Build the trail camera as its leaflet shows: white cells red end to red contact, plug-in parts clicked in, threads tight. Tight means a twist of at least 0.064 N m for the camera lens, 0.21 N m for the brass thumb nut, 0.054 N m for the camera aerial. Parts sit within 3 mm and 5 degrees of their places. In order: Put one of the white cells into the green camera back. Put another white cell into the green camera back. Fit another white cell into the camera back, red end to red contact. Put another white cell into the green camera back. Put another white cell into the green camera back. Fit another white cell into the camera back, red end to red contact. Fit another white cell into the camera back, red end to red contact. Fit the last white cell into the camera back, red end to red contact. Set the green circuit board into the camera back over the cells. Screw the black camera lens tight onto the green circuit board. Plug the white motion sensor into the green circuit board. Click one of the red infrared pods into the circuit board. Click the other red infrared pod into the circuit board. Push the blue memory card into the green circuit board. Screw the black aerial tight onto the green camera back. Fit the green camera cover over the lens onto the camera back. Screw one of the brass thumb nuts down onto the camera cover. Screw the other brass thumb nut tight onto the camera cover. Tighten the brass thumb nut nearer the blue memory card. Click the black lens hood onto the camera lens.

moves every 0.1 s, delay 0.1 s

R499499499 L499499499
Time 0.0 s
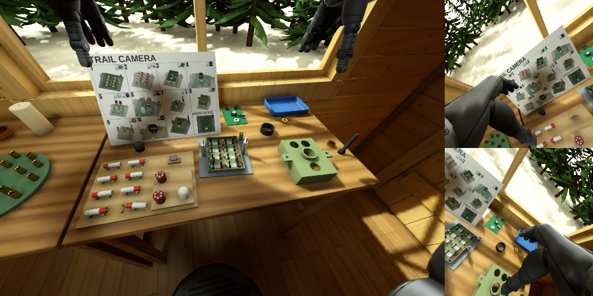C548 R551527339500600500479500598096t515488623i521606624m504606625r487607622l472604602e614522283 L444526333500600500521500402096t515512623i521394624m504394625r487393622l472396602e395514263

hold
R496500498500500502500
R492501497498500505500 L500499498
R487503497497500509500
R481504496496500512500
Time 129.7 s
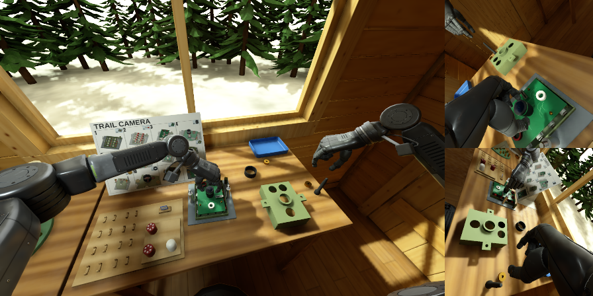C541 R590601343499600500405499530023t515520625i515573626m506544574r490540566l479539559e629578269 L489628338499600500400499502025t515481624i515425625m506457573r490459564l478461558e406567293

L500499499500468499500r500501501
L499498498500469500500e497475498
L499499497500469500500r500501501e498494499
L500499498500468500500e496514498
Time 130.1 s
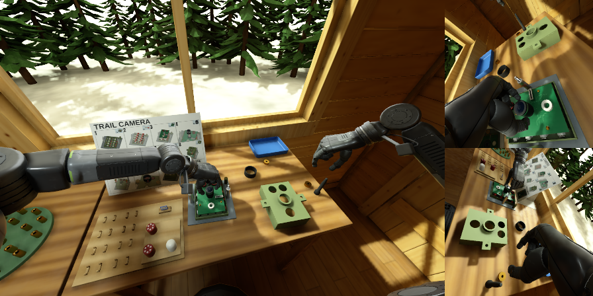C541 R590601344499600500405499530023t515520625i515573626m506544574r490540566l479539559e629578269 L489628337499600500411500454025t515481624i515425625m506457574r490459565l478461560e402556292

L500499500500467499500e499528499
L499498501500464500500
L499499500500457500500
L500499500501450500500
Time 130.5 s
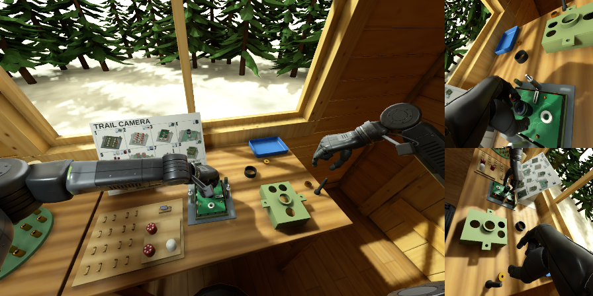C541 R590601343499600500405499530023t515520625i515573626m506544574r490540566l479539559e629578269 L489628337500600499437500422025t515481624i515425625m506457574r490460566l478461560e402563291

L500499500501446500500
L500499500501444500500
L500499500500443501500e549514516
L499500499499443501500e552508514
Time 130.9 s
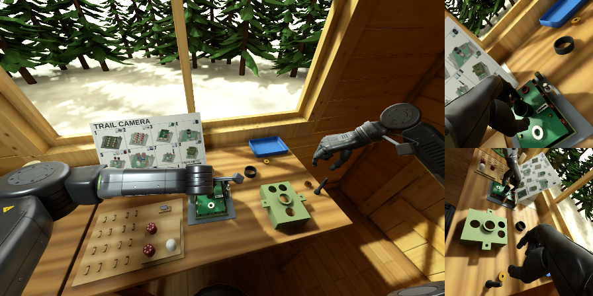C541 R590601343499600500405499530023t515520625i515573626m506544574r490540566l479539559e629578269 L489628338501600500516500401025t515481624i515425625m506457574r490460566l478461560e415571297

L499500498499443501500e552495513
L499500498500443501500e550493510
L500498499500444501500e546492506
L500499499499443500500e545485505
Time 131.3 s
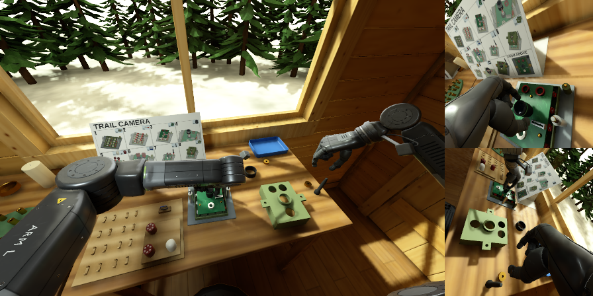C541 R590601343499600500405499530023t515520625i515573626m506544574r490540566l479539559e629577269 L489628337500600501584500445025t515481624i515425625m506457574r490460566l478461560e435571302

L499499499499443500500e540480503
L499498499500449500500e532485501
L499497499500469500500
L499499499500489500500
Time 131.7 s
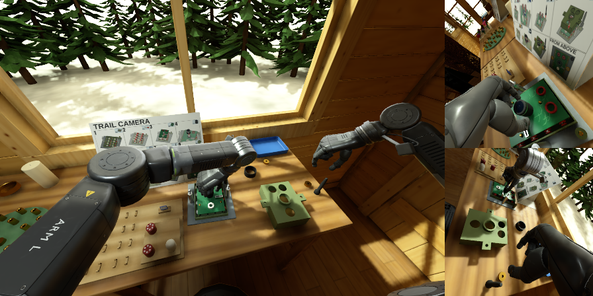C541 R590601343499600500405499530023t515520625i515573626m506544574r490540566l479539559e629577268 L489628337500600500597500523025t515481624i515425625m506457574r490460566l478461560e450565303

L499500499
hold
Lt500497500i500503500
Lt500496500i500505500
